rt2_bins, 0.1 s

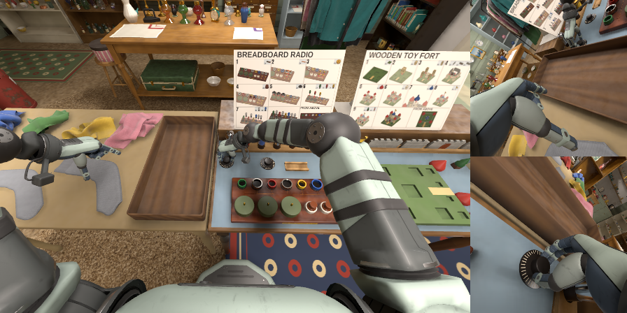R 567 52 781, 0 0 -100, 26 97 0, 25, tips 12 20 105, 20 58 106, 5 57 105, -9 34 55. L 402 388 975, 0 0 -100, -86 50 0, 61, tips 12 11 103, 13 -89 104, 5 -36 62, -9 -34 55. Base. Camera 127 14 1396, 59 0 -81, 2 -100 1

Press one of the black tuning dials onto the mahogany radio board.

0 128 128 128 128 128 128 227 128 130 128 128 127 128 128 128 128 128 128 128 128 128 128 128 128 128 61 128 128 128 128 128 128 128 128 128 128 128 128 128 128 128
